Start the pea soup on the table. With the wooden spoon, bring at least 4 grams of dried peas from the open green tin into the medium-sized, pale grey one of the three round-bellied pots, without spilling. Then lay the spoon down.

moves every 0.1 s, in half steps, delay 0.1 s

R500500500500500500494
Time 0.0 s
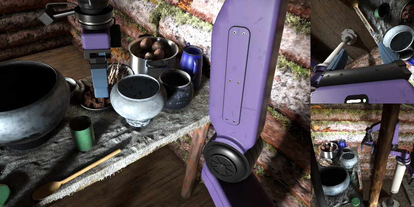C540 R475582367500600500484500599094e528509328

R497506499499498503500
R493516500497496507479
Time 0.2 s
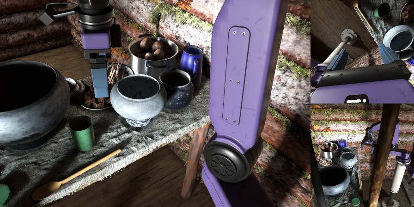C540 R475582367500600500484500599094e528509328

R485532502496494512500
R477552505493490519483
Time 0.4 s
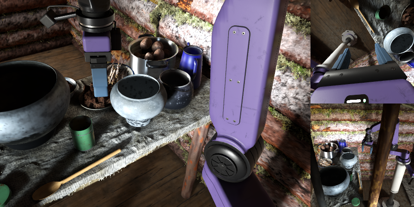C540 R474584367496600499482501598073e528509328

R472566503490486525500
R469574503487484529488
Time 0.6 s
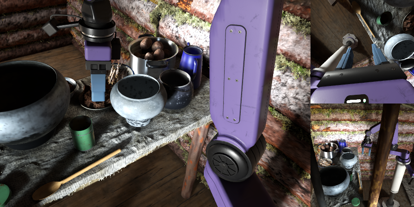C540 R471591368489599495477503597057e527510330

R469576503486482530500
R469576503488482531493
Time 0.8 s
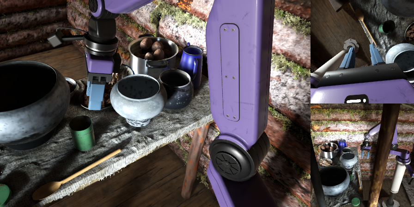C540 R467599368478597488471505595045e525511334

R472574503488484531500
R473574502488484531497
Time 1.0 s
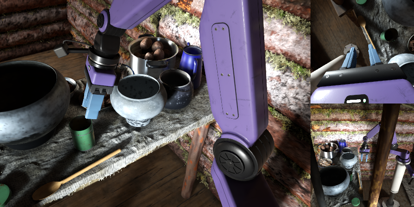C540 R464608368469593482464506593038e522513340

R476574503488484531500
R477576500488482531500
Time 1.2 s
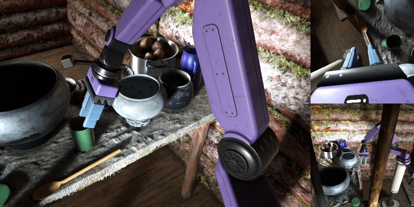C540 R461616368460588475458506591035e519517347

R477574500488482531500
R479574501488482531500
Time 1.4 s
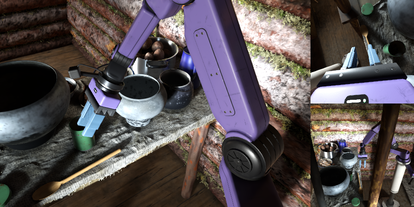C540 R459625368452582468451505587035e516523354

R483570499488484531500
R485566498489486528500
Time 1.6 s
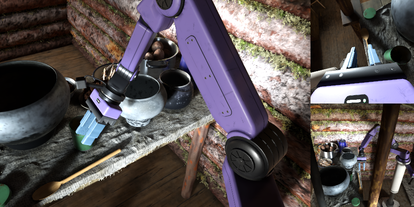C540 R457633368445574461445504584035e512531362

R488552500492488521500e491568539
R494532501497492514500
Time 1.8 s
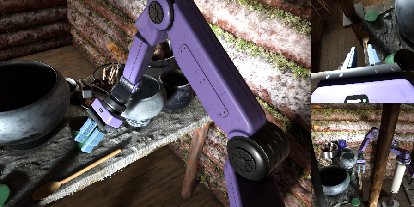C540 R455640368441567455441502581035e510540368

R498516501500496507500
R500506500499498503500
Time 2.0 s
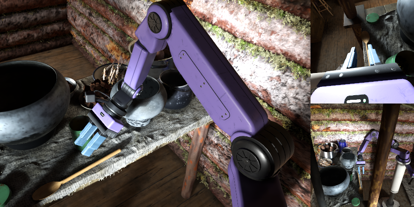C540 R455643368439564453439500579035e509546371

R500502500
hold
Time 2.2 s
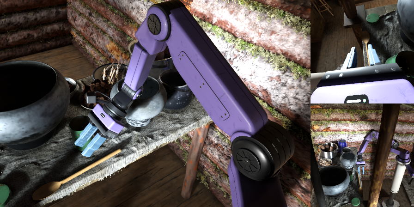C540 R455643368439563452438500579035e509547372

hold
R497502499
R491516501
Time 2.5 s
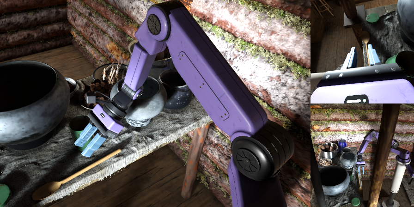C540 R455643368439563452438500579035e509547372

R485536502
R479562504
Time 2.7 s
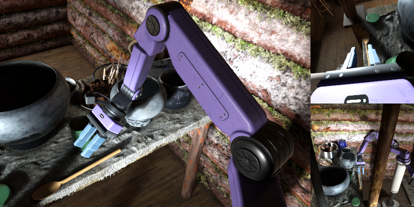C540 R454644368439563452438500579035e508548372

R475584506
R483592503
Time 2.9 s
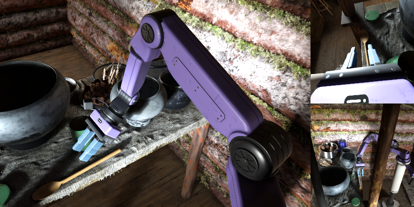C540 R451651369439563452438500579035e505554374

R494586501500500500500
R500564500
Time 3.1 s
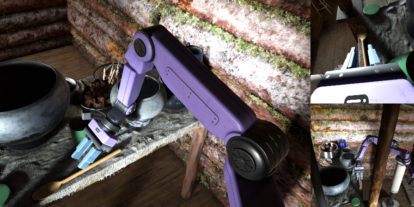C540 R449661369439563452438500579035e502564376

R501540502
R500518500
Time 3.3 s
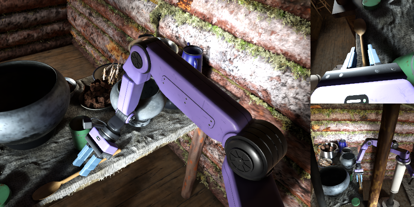C540 R449669369439563451438500578035e500571377

hold
hold
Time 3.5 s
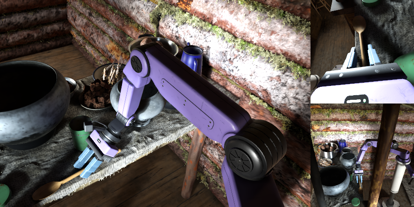C540 R449671369439563452438500578035e500572378

R500504500502500499465
hold
hold
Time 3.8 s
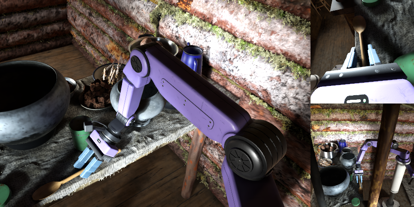C540 R449671369439563452438500578035e500572377

hold
hold
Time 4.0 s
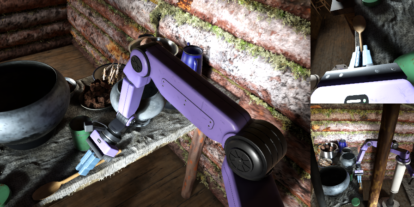C540 R449671369439563452438500578010e500572378

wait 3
R499484498
R500462500504502495500
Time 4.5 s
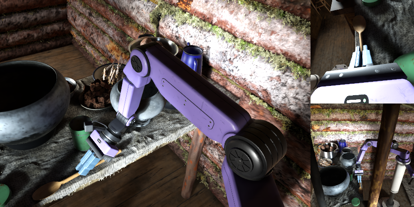C540 R449671369439563452438500578010e500572378

R504436502509506488500
R509420504512510481500
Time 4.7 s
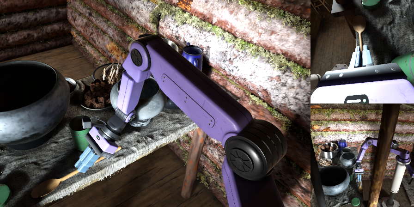C540 R449665369440566454439500579010e500568377

R513416506514512477500
R514416508516514476500
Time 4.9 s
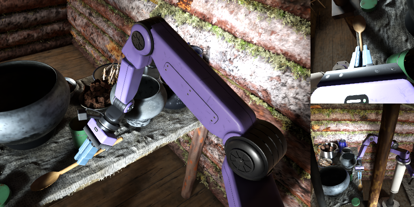C540 R451656370444573461443500582010e501556373

R515418512517516473500
R517420516515518474500
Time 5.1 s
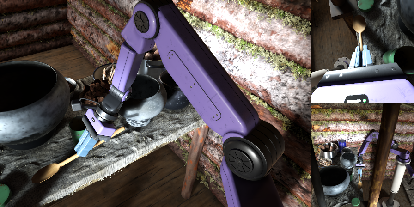C540 R452647371449580469447500585010e503544368

R516424518513520475500
R515430521512520474500
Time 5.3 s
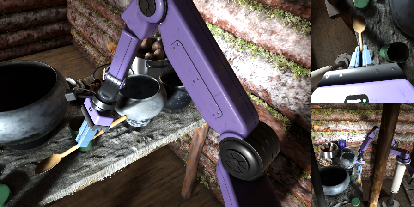C540 R454638373455586477454499589010e505534362

R514438522511520472500
R514446522509520473500
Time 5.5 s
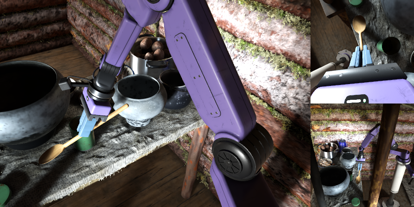C540 R456630375462591484460499592010e507527356

R512454523508522474500
R511458526507522472500
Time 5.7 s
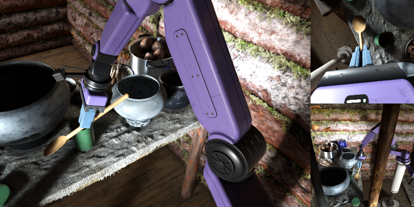C540 R457624378471595490467499595010e507522351

R512462530507522472500
R513466532507524472500
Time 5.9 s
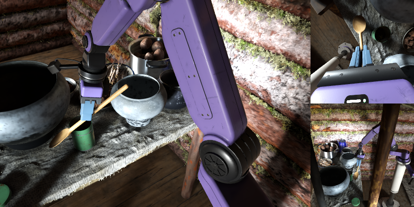C540 R458620381480598495475500597010e507520348

R511470533505524474500
R509472537502524473500
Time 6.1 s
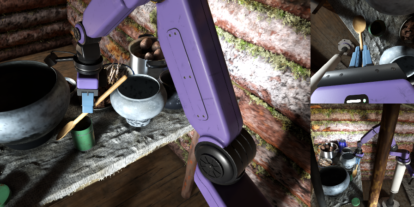C540 R460616384490599499484500599010e505520347

R506478541502522473500
R505484542502522473500
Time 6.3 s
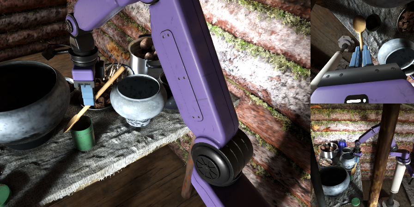C540 R460613389500600500493500600010e503521348

R505490542500520474500
R506494541500516477500
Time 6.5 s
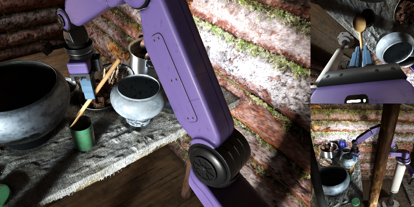C540 R461612393511599500501500600010e499524350

R504500530499512484500
R503502520499508491500
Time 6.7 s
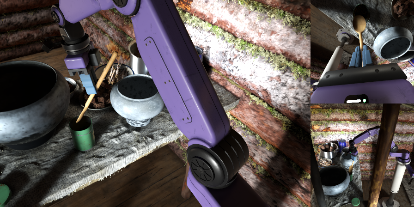C540 R462611397519598499507500600010e495528353

hold
R499500503
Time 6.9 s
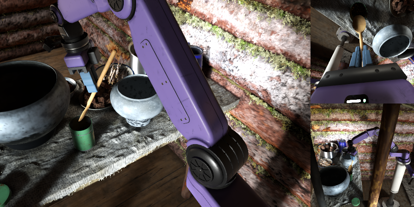C540 R462611399521598498509500600010e493530355

hold
hold
R491524501499500491500
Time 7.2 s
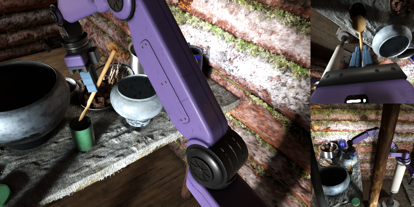C540 R462611399521598498509500600010e493530355

R482550502498500482500
R478564502497500480500
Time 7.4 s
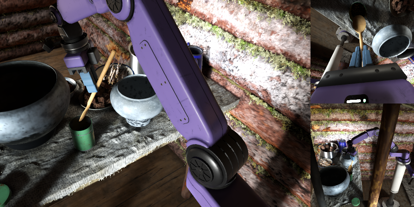C540 R461613399524597498509500600010e491532356

R479566504497500480500
R487560501499500487500
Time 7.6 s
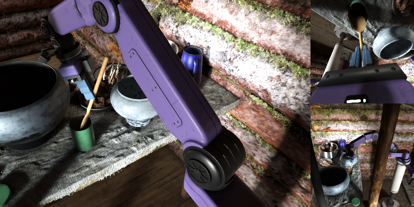C540 R458620400531595497509500600010e485539358

R494550499
R501540502501500506500
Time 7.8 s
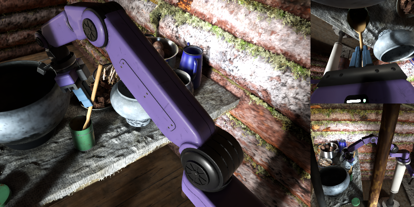C540 R457627400537593496509500600010e481546360

R503534501502500511500
R504528500502500515500
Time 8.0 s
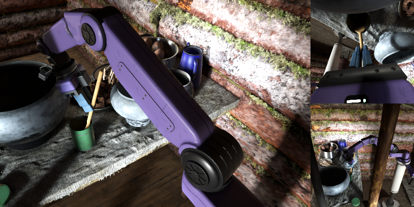C540 R457632400535594497509500600010e480547361

R502524499503500520500
R502518499503500520500
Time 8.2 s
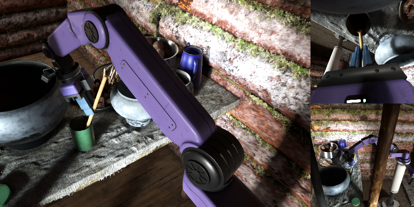C540 R457635400530595498509499600010e482546361

R502512499503500520500
R504504500503500520500
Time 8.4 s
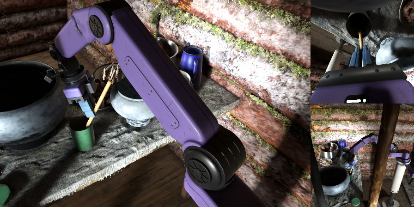C540 R457637400522597499509499600010e484544361

R509496499501500521500e537474503
R516490499501500521500
